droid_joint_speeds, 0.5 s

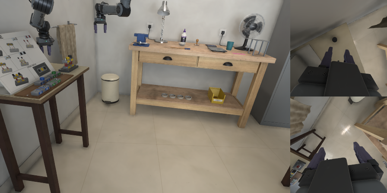R joints 12 1 4 83 1 -96 -5, 503 -283 1008, 0 0 -100, 0 -100 0, 94. L joints -1 21 -17 79 -32 -57 50, 414 270 870, 19 0 -98, 2 -100 0, 40. Torso joints 694. Base. Camera -1058 768 1210, 60 -68 -42, -73 -68 7

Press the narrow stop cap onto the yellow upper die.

[0.00, 0.00, 0.00, 0.00, 0.00, 0.00, 0.00, 0.00, 0.20, -0.06, -0.09, -0.44, 0.26, 0.21, -0.08, 0.58, 0.000, 0.000, 0.000, 0.000]
